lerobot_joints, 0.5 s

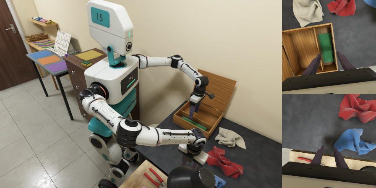R joints 95 27 -113 69 105 -70 -34, 572 -182 85, 1 6 -100, 96 -30 -1, 41. L joints 87 36 -88 85 88 -90 31, 525 193 138, 0 0 -100, -30 -95 0, 70. Torso joints 367. Base. Camera 543 -703 883, -35 74 -58, 91 42 0
{"right_j1.pos": 95.4, "right_j2.pos": 26.7, "right_j3.pos": -113.3, "right_j4.pos": 69.0, "right_j5.pos": 104.9, "right_j6.pos": -69.8, "right_j7.pos": -34.2, "right_grip.pos": 32, "left_j1.pos": 87.3, "left_j2.pos": 35.8, "left_j3.pos": -88.5, "left_j4.pos": 84.5, "left_j5.pos": 88.1, "left_j6.pos": -89.7, "left_j7.pos": 31.2, "left_grip.pos": 55, "t1.pos": 366.8, "forward.pos": 0.0, "left.pos": 0.0, "turn_left.pos": 0.0}

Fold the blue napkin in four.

{"right_j1.pos": 91.9, "right_j2.pos": 18.5, "right_j3.pos": -114.1, "right_j4.pos": 51.3, "right_j5.pos": 106.4, "right_j6.pos": -73.2, "right_j7.pos": -43.0, "right_grip.pos": 28, "left_j1.pos": 87.2, "left_j2.pos": 35.8, "left_j3.pos": -88.5, "left_j4.pos": 84.5, "left_j5.pos": 88.1, "left_j6.pos": -89.6, "left_j7.pos": 31.1, "left_grip.pos": 55, "t1.pos": 367.7, "forward.pos": 0.0, "left.pos": -0.1, "turn_left.pos": 0.0}
